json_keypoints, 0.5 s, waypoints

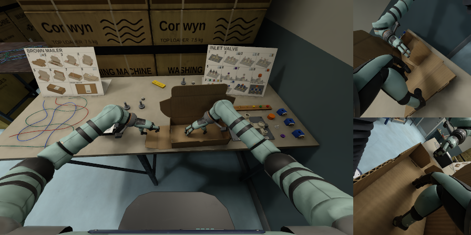R 456 -105 893, 1 2 -100, -9 100 2, 81, tips 13 -6 102, 18 89 104, 3 90 105. L 436 127 927, 3 -21 -98, -9 97 -21, 26, tips 13 -12 91, 13 -67 91, 5 -36 62. Base. Head 0 49. Camera 82 -1 1482, 64 0 -77, 0 -100 0
{"right": {"points": [454.5, -107.3, 1012.9, 460.6, -154.7, 891.9, 451.8, -54.5, 894.0], "thumb": [13.4, -5.9, 102.1], "index": [17.7, 89.1, 103.9], "middle": [3.3, 90.2, 104.9]}, "left": {"points": [432.1, 151.8, 1044.1, 433.8, 149.1, 921.9, 438.1, 103.9, 931.7], "thumb": [12.9, -12.4, 91.0], "index": [13.3, -66.6, 91.5], "middle": [5.2, -36.4, 62.5]}, "base": [0.0, 0.0, 0.000], "head": [0.000, 0.852]}

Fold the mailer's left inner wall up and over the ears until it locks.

{"right": {"points": [454.9, -103.8, 1001.5, 459.9, -154.9, 882.0, 451.2, -54.6, 881.1], "thumb": [13.5, -5.7, 102.2], "index": [17.7, 89.9, 104.3], "middle": [3.2, 90.9, 107.0]}, "left": {"points": [433.2, 162.8, 1004.4, 434.6, 161.7, 882.1, 438.9, 115.1, 891.9], "thumb": [13.4, -11.1, 91.0], "index": [13.3, -67.3, 91.4], "middle": [5.2, -36.5, 62.3]}}
